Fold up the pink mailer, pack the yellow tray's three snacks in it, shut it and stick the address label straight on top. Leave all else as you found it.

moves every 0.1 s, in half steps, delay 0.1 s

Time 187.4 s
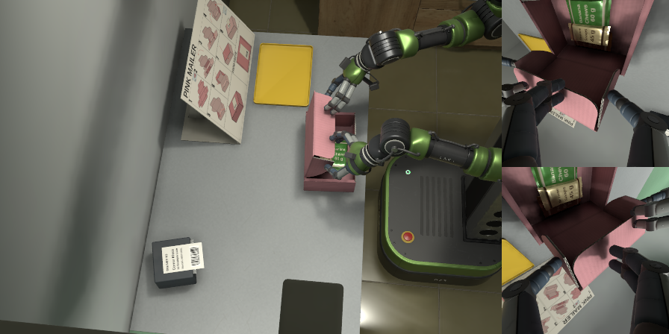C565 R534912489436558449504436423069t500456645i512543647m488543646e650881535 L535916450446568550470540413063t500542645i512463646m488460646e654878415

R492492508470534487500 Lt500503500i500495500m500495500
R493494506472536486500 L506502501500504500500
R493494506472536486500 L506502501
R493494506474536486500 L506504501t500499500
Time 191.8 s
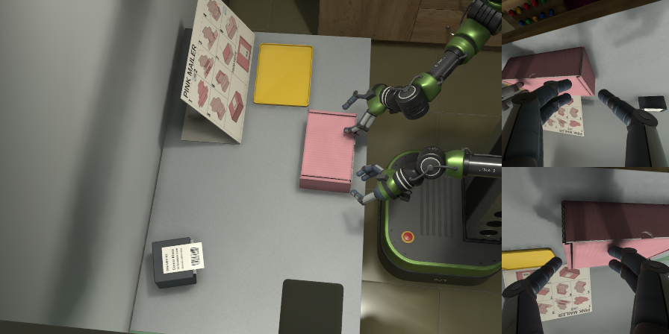C565 R550938490432573491506493400068t500456645i512540646m488543646e648881538 L552931431439571534454503411036t500526645i512473646m488473646e676868412

R496464501498500499500i500502500 L378452445515490503500t500504501
R490456502492500494500 L376452443519488502500t500508503i500495502
R484448502485500489500 L376456443523486501500
R478446501477500483500 L375462441533480500500
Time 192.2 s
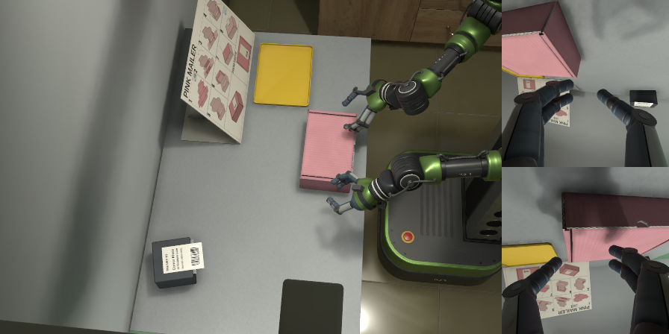C565 R549931490434574489506490401069t500456645i512542647m488543646e649881538 L530923422436567537460513409036t500527645i512474646m488474646e658876424

R474446502473502480500 L373468442544474502500
R470448503468502477500 L373472442552470502500
R468448504468502477500 L373474442554468502500
R468448505466500477500 L373474442556466501500
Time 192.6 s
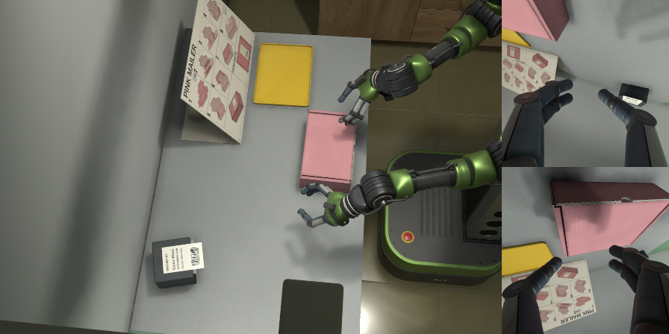C565 R545923490443579477503473404069t500456645i512543647m488543646e647881536 L509918413429556544473536411037t500528646i512474647m488474646e637881424

R468448504466500477500 L373474442556466501500
R468448504466500477500 L377476443560464502500
R468450504468502477500 L382478446562464502500
R468450505468502477500 L391484450564462501500
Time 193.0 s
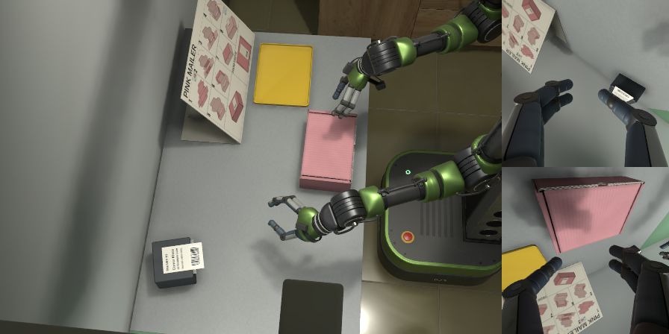C565 R539915490454580462498456410069t500456645i512543647m488543646e641881531 L488915403420540545489564424037t500528646i512474647m488474646e617880418

R468450505468502477500 L401490456564462501500
R468448505466500477500 L408494458564462501500
R468450505465500475500 L413496461564462501500
R470450505465500475500 L413494463564462501500
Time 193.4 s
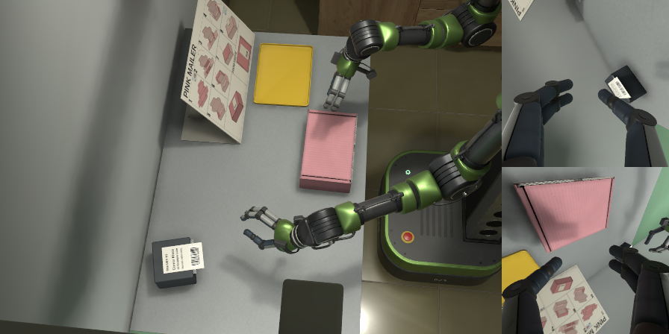C565 R534907490463577447490440420069t500456645i512543647m488543646e632881529 L472913396411524539502587451037t500528646i512474647m488474646e602877412

R470450505465500475500 L413496463566460501500
R470450505466502479500 L411496464566460501500
R470454505467502483500 L417496464562462502500
R481466505477500489500 L441496475546474502500
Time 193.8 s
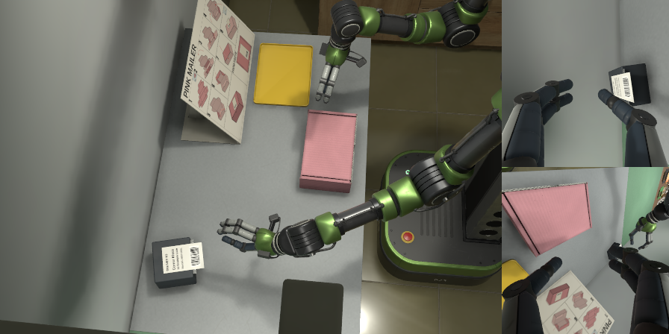C565 R529899490472569433482428433069t500456645i512543647m488543646e621879528 L457913390404511524508599487037t500528646i512474647m488474646e589871407

R490480502486500495500 L470496487525486500500
hold
hold
hold
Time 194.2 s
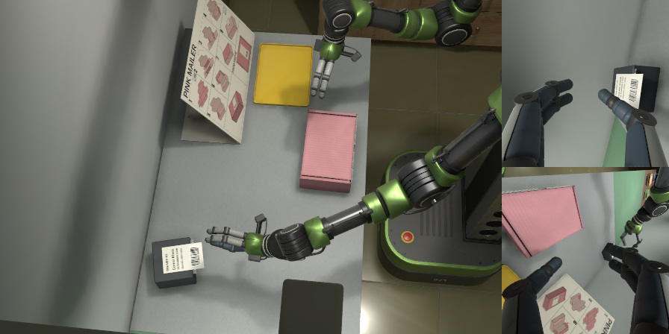C565 R528897490474566429480425437069t500456645i512543647m488543646e619878529 L453912388402508519508600499037t500528646i512474647m488474646e585869406

hold
hold
hold
R500500502 L501498504
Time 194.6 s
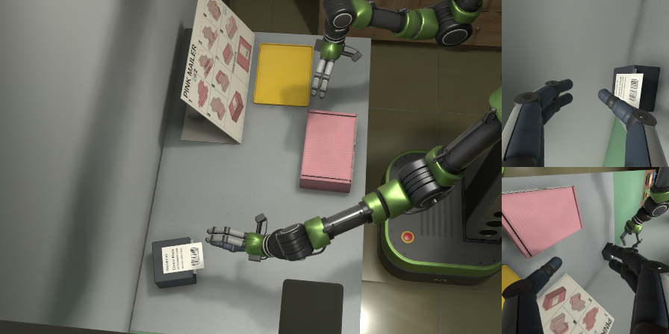C565 R528897490474566430480425437069t500456645i512543647m488543646e619878529 L452912388402509520508600498037t500528646i512474647m488474646e585868406

hold
hold
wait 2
R500506502e496506501 L502504501e496506501
R502520501e496520501 L502518501e496518501
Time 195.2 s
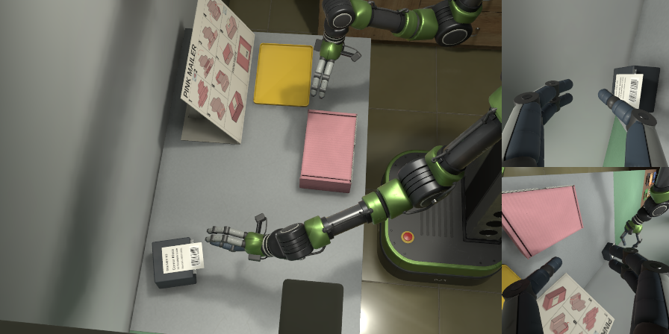C565 R527897490474566430480425437069t500456645i512543647m488543646e619878529 L452912388402509520508600498037t500528646i512474647m488474646e585869406

R502538501e498536500 L502536501e496536499
R502554501e500550500 L502554501e496546499
R502564501e500556500 L502564501e494552499
R502566501e500558500 L502564501e494554499
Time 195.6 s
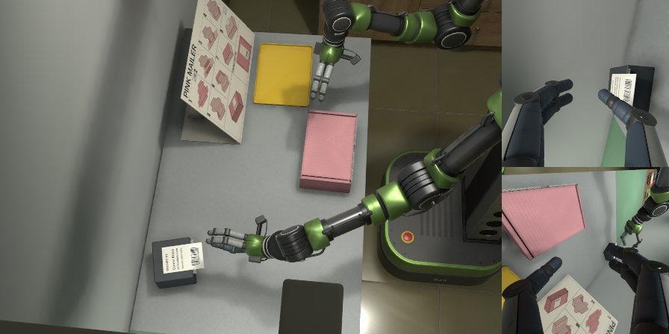C565 R527903491474566430480425437069t500456645i512543647m488543646e619885529 L452919388402509520508600498037t500528646i512474647m488474646e584875406

R502560501e500556500 L502558501e496554499
R502556501e498554500 L502552501e496554499
R502552501e496554501 L502550501e496552501
R502552501e496554501 L502552501e496552499
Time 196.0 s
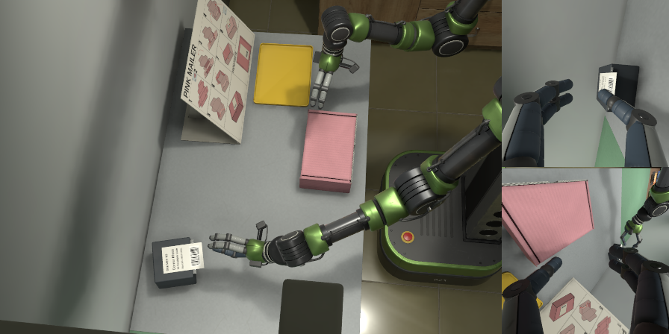C565 R527913491474566430480425437069t500456645i512543647m488543646e619894529 L452929388402508520508600498037t500528646i512474647m488474646e584884406

R502554501e496554501 L502554501e496552499
R502552501e496554501 L502552501e496554499
R502550501e496554499 L502548501e498554500
R502540501e492554500 L502540501e500556502
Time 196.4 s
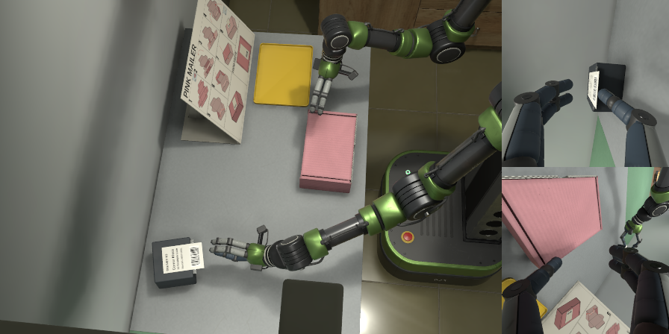C565 R527922491474566430480425437069t500456645i512543647m488543646e619903529 L452938388402508520508600498037t500528646i512474647m488474646e584893406

R502526501e492538500 Le500542502
hold
hold
L502500501
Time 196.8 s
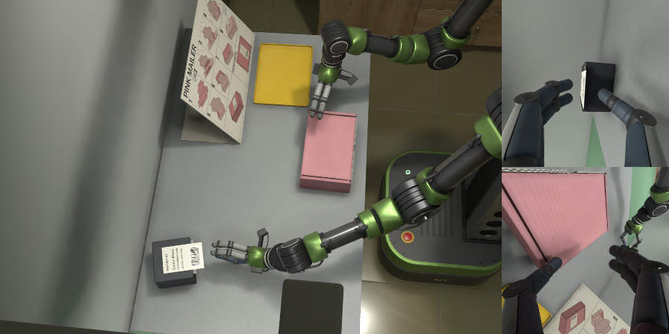C565 R527927491474566430480425437069t500456645i512543647m488543646e619908529 L452942388402509520508600498037t500528646i512474647m488474646e585898406

hold
hold
hold
L485498499t500495500i500505500m500504501
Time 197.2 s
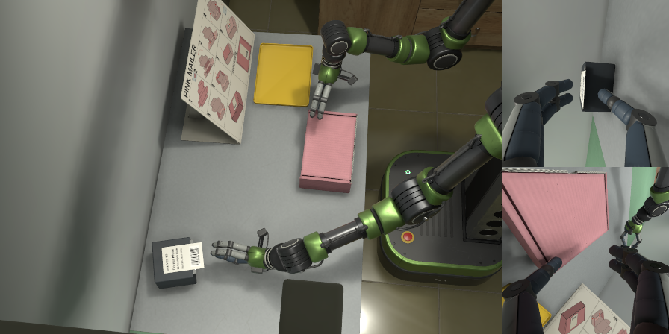C565 R527927491474566430480425437069t500456645i512543647m488543646e619908529 L452942388402509520508600498037t500528646i512474647m488474646e585898406

L470498497
L455498494t500494500i500505500m500504500
L452500495t500494500i500505500m500506500
L452500495t500495500i500505500m500506500
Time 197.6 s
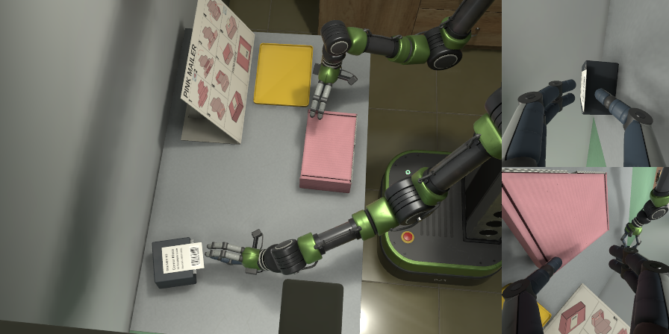C565 R527927491474566430480425437069t500456645i512543647m488543646e619908529 L446942387402508520508600498025t500521646i512479647m488479647e578893404

L453500495500498498500t500494500i500505500m500505500
L468500495t500494500i500505500m500506500
L483498498t500494500i500505500m500506500
Lt500494500i500505500m500506500
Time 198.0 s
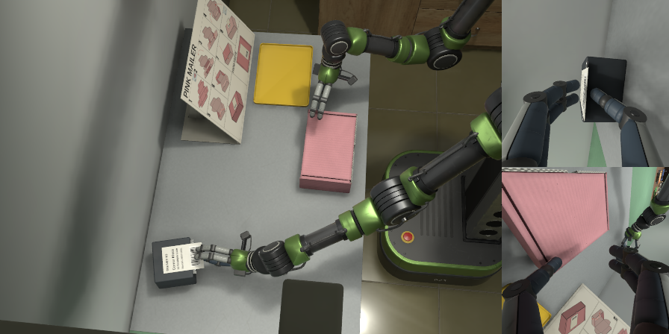C565 R527927491474566430480425437069t500456645i512543647m488543646e619908529 L440943386402509519509600498014t500515646i512484647m488484647e570887402

Lt500494500i500505500m500506500
Lt500494500i500505500m500506500
Lt500494500i500505500m500506500
Li500505500m500506500
